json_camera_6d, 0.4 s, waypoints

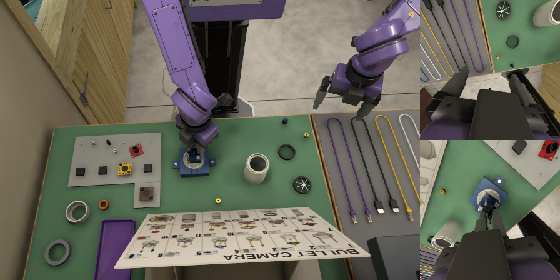R -30 15 797, 1 46 89, -75 -58 31, 16. L 314 -78 743, 0 47 88, -94 -29 16, 94. Base. Camera 796, 0 -46 -89
{"right": {"position": [-0.030, 0.015, 0.797], "rotation": [-0.660, 0.667, -0.346, -0.752, -0.582, 0.310], "gripper": 0.016}, "left": {"position": [0.314, -0.078, 0.743], "rotation": [-0.327, 0.837, -0.439, -0.945, -0.288, 0.156], "gripper": 0.094}, "base": [0.000, 0.000, 0.000]}

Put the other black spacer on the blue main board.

{"right": {"position": [-0.034, -0.003, 0.765], "rotation": [-0.660, 0.667, -0.346, -0.751, -0.582, 0.311], "gripper": 0.023}, "left": {"position": [0.314, -0.078, 0.743], "rotation": [-0.327, 0.837, -0.439, -0.945, -0.288, 0.156], "gripper": 0.094}, "base": [0.000, 0.000, 0.000]}
